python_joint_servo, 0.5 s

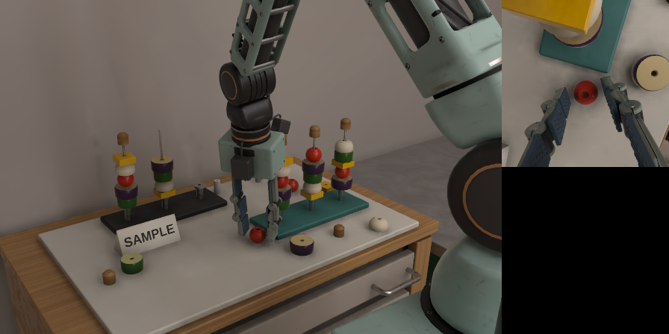R joints -19 33 -19 115 3 28 57, 499 -11 46, 10 -14 -98, -83 -55 -1, 43. Torso joints 435. Base. Camera -242 476 517, 78 -50 -37, -54 -84 0
arm.servo_j([-0.335, 0.575, -0.327, 2.000, 0.057, 0.495, 1.002])
arm.gripper.move(0.043)
torso.move(0.435)
base.move(0.000, 0.000, 0.000)

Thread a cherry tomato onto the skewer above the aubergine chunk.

arm.servo_j([-0.331, 0.591, -0.322, 2.004, 0.062, 0.476, 1.001])
